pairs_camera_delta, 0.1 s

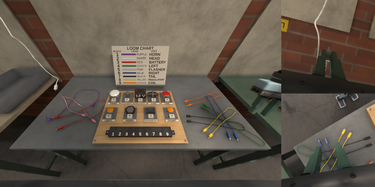R 466 71 369, -8 88 47, -96 -20 21, 30. L -500 -424 149, -1 -45 90, -100 2 -1, 11. Base. Head 0 45. Camera 543, 0 -71 -70

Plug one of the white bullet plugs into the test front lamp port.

R: position x=+0 y=+0 z=+0 | L: position x=+2 y=+0 z=-1 rotation rx=-0.1 ry=+0.1 rz=+0.1 grip=-10
